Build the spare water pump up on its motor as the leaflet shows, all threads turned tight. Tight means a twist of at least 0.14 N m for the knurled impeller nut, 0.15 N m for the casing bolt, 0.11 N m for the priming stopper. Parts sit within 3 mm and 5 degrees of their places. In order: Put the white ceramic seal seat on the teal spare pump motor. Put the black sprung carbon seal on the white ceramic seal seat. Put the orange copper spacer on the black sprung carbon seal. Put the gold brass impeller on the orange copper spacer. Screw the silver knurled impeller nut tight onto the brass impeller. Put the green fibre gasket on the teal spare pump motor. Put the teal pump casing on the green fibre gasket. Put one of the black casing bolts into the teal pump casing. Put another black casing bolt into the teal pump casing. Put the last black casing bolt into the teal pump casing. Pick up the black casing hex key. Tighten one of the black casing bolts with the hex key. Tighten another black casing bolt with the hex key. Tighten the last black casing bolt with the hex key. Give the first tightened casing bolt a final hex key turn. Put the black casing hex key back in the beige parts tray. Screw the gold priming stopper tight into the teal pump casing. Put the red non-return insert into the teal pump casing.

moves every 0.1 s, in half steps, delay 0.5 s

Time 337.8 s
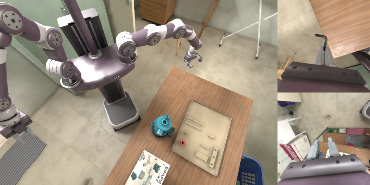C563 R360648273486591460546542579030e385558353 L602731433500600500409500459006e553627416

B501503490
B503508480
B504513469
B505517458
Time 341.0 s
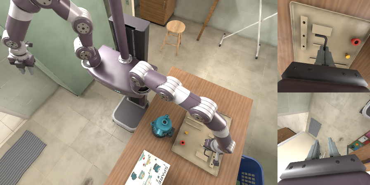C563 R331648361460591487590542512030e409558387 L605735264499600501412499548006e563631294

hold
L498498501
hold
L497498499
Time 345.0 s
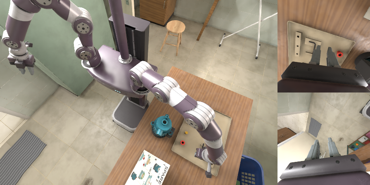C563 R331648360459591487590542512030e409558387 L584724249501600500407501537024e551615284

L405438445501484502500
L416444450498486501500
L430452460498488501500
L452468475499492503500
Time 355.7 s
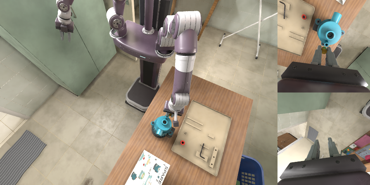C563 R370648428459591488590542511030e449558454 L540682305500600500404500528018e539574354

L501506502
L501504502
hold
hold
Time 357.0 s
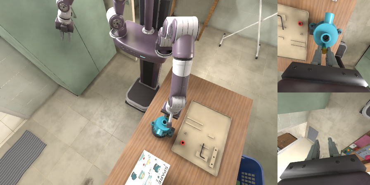C563 R370648429459591488590542511030e449558454 L539685304500600500430500572018e538577352

L498502501499614498500
L498502501499616498500
L498502501499618498500
L498502501499616498500
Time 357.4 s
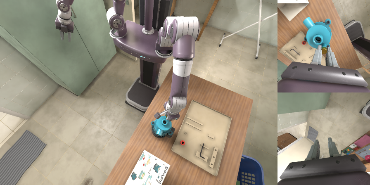C563 R370648429459591488590542511030e449558454 L539685304499600500496500600018e538577352

L498502501499618498500
L498502501499616498500
L499502503499614498500
L499502503499616498500
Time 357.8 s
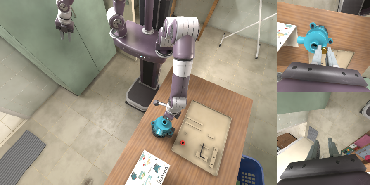C563 R370648429459591488590542511030e449558454 L539685304499600501570500571018e538577351

L499502503499616498500
L499502503499616498500
L499502503499616498500
L499502503499616498500
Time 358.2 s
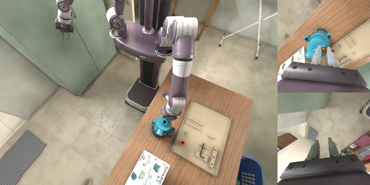C563 R370648429459591488590542511030e449558454 L539685304500600500599501485018e538577351

L499502503498616497500
Re500502500 L499502503496616498500e498494497
L499502503499614498500
L499502503499616498500
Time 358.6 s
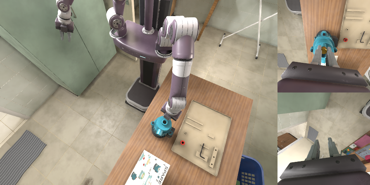C563 R370648429459591488590542511030e449558454 L539685304499600501564501424018e538577352

L501502502499616498500
L501502502499616498500
L501502502499616498500
L501502502499610498500
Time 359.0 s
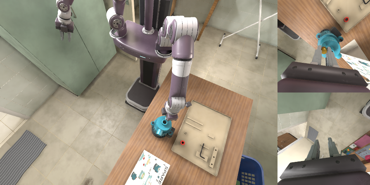C563 R370648429459591488590542511030e449558454 L539685304500600500477500403018e538577351

L501502502499568498500
L501502502499526498500
hold
hold
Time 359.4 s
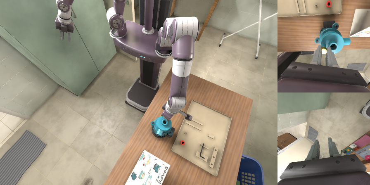C563 R370648429459591488590542511030e449558454 L539685304500600500412500452018e538577351

L501502502500500500510
L501502502500500500509
hold
L499498503
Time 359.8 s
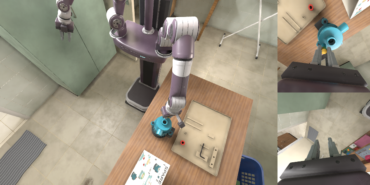C563 R370648429459591488590542511030e449558454 L539685304500600500402500480018e538576351

L499496503500494500500
L499496503500454500500
L499498503498410501500
L500500500498390501500
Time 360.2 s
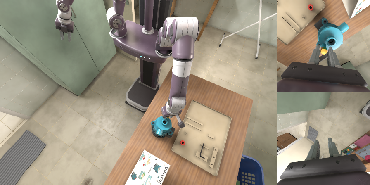C563 R370648428459591488590542511030e449558454 L539686304500600500402500480027e538577351

L500498500501384502500
L500498500501382502500
L501498502500384500500
L501498502500384500500
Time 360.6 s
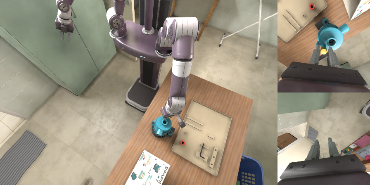C563 R370648429459591488590542511030e449558454 L539686304500600500408500460027e538577351

L499498503499384503500
L501498502499384503500
L501498502501384502500
L501498502501384502500
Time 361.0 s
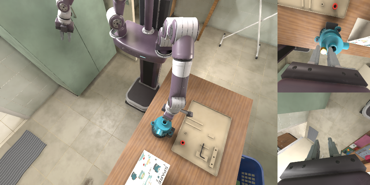C563 R370648428459591488590542511030e449558454 L539686304500600500469500405027e538577351

L501500502500386500500
L501498502500384500500
L501498502501384502500
L501498502499384503500
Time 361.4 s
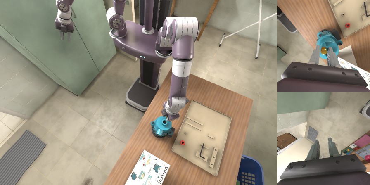C563 R370648429459591488590542511030e449558454 L539686304500600500559500419027e538577351

L501498502498384501500
L501498502498384501500
L502498503501384502500
L502498503501384502500
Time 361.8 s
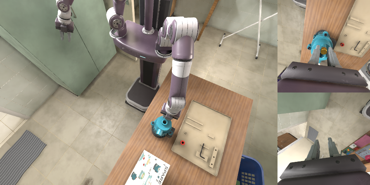C563 R370648429459591488590542511030e449558454 L539686304500600500599500490027e538577351

L499498503499384503500
L499498503498384501500
L502498503498384501500
L501498502500384500500
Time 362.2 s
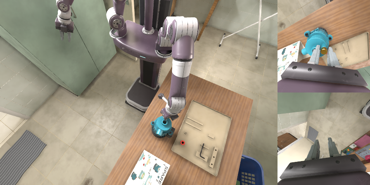C563 R370648429459591488590542511030e449558454 L539686304500600500574500567027e538577351

L499498503501386502500
L499498503499384503500
L499498503498384501500
L499498503500384500500
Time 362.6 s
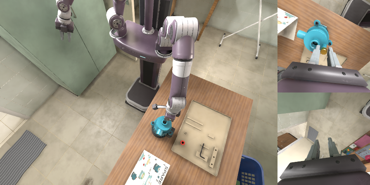C563 R370648428459591488590542511030e449558454 L539686304500600500509500600027e538577352

L499498503500392500500
L499498503500430500500
hold
hold
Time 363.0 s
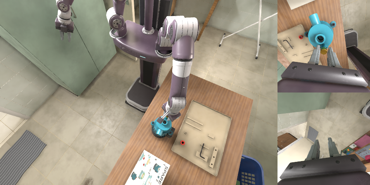C563 R370648428459591488590542511030e449558454 L539686304500600500432500573027e538577352

hold
L501500502498500501473
hold
L502498503500500500500
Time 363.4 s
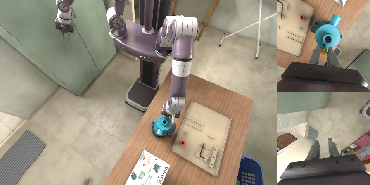C563 R370648429459591488590542511030e449558454 L539686304500600500402500519027e538577352

hold
L501498504500526500500
L501498504500570500500
L501498502502604499500
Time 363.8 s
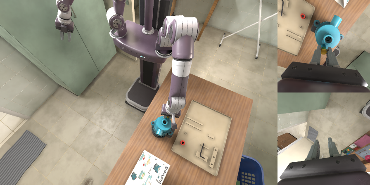C563 R370648429459591488590542511030e449558454 L539686304500600500402500519018e538577352

L501498502501616497500
L501498502499616498500
L501498502499616498500
L501498502499616498500
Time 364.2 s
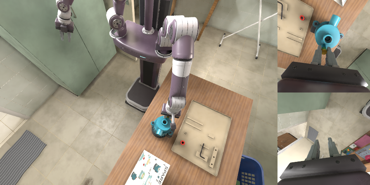C563 R370648428459591488590542511030e449558454 L539686304500600500409500541018e538577352

L501498502499616498500
L501498502499616498500
L501498502499616498500
L500498500498616497500
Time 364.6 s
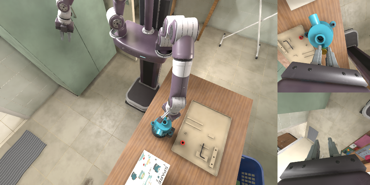C563 R370648428459591488590542511030e449558454 L539686304500600500469500595018e538577352

L500498500498616497500
L500498500499616498500
L500498500499616498500
L500498500499614498500
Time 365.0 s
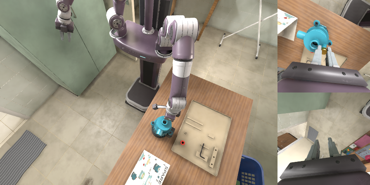C563 R370648428459591488590542511030e449558454 L539686304499600501559500580018e538578352

L498498501499616498500
L498498501499618498500
L498498501499618498500
L498498501499616498500
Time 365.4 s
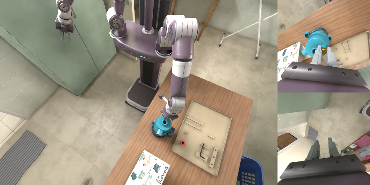C563 R370648429459591488590542511030e449558454 L539686304500600500598500520018e538578352

L498498501499614498500
L498498501499616498500
L499498503498616497500
L499498503496618498500
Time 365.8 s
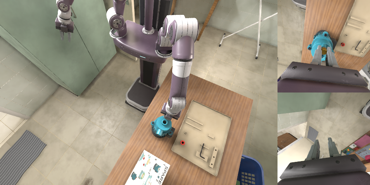C563 R370648429459591488590542511030e449558454 L539686304499600501580501439018e538578352

L499498503497616499500
L499498503499616498500
L499498503499616498500
L499498503499618498500
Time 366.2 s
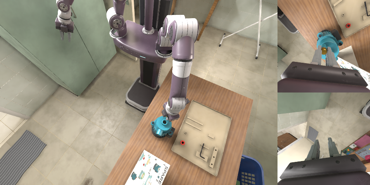C563 R370648428459591488590542511030e449558454 L539686304500600501498501400018e538578352

L499498503499618498500
L499498503499592498500
L499498503500546500500
L499498503500512500500
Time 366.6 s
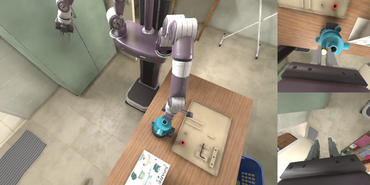C563 R370648428459591488590542511030e449558454 L539686304500600500431500427018e538578352

hold
hold
L499498503500500500510
L499498503500500500509
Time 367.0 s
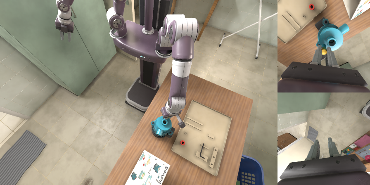C563 R370648428459591488590542511030e449558454 L539686304500600500402500481018e538578352

hold
hold
L501498502498476501500
L501498502498430501500
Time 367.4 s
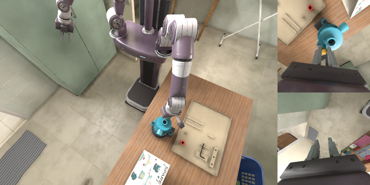C563 R370648428459591488590542511030e449558454 L539686304500600500402500482029e538578352

L499498503500396500500
L499498503501384502500
L500498500501386502500
L500498500500384500500
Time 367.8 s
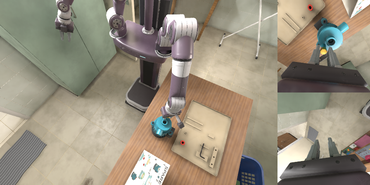C563 R370648429459591488590542511030e449558454 L539686304500600500403500476027e538578352

L500498500500382500500
L499498503498384501500
L501498502499384503500
L501498502501384502500
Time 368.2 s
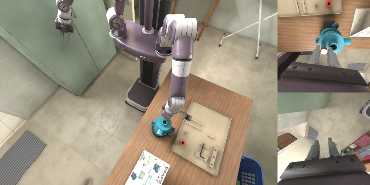C563 R370648429459591488590542511030e449558454 L539686304500600500458500409027e538578352

L501498502501386502500
L501500502500382500500
L501500502500384500500
L501498502499384503500
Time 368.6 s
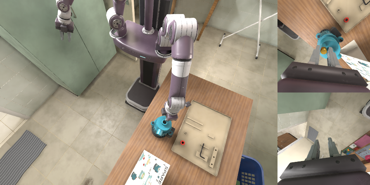C563 R370648429459591488590542511030e449558454 L539686304500600500540500408027e538578352

L502498503499384503500
L502498503501384502500
L501498502500386500500
L501498502498384501500
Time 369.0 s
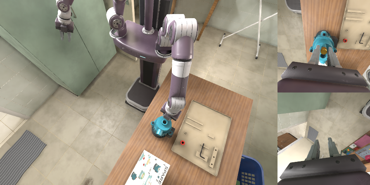C563 R370648429459591488590542511030e449558454 L539686304500600500591500459027e538578352

Re500500500 L501498502498384501500e502494496
L502496503499384503500
L501498504501384502500
L499498503501384502500
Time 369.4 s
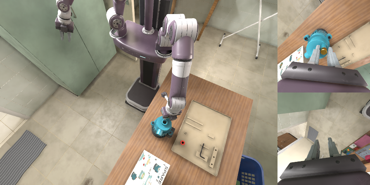C563 R370648429459591488590542511030e449558454 L539686304500600500587500550027e538578352

L499498503498384501500
L501498502498384501500
L499498503498384501500
L499498503501384502500
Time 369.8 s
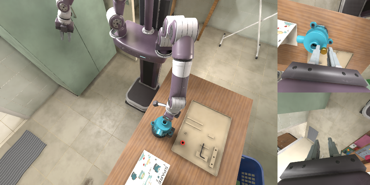C563 R370648428459591488590542511030e449558454 L539686304500600500521500598027e538577352

L499498503501384502500
L501498502498384501500
L499498503498408501500
L499498503500454500500
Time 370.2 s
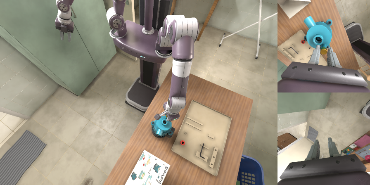C563 R370648429459591488590542511030e449558454 L539686304500600500441500581027e538577352

L499498503500488500500
L501498502
L501498502500500500500
hold
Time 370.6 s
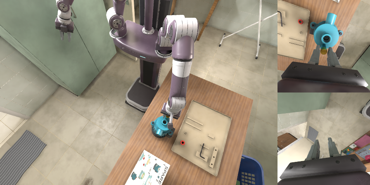C563 R370648429459591488590542511030e449558454 L539686304500600500402500522027e538577352

hold
L501498502500500500473
hold
hold
hold
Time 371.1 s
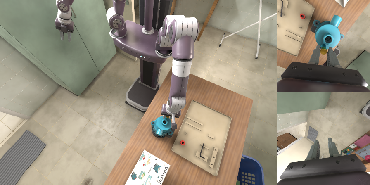C563 R370648429459591488590542511030e449558454 L539686304500600500402500520027e538578352

L499498503500526500500
L501498502500570500500
L501498502499602498500
L501498502499614498500
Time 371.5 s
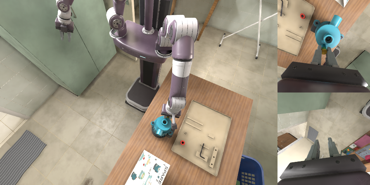C563 R370648429459591488590542511030e449558454 L539686304500600500402500520018e538578352

L501498502499616498500
L501498502499616498500
L501498502499618498500
L501498502499616498500
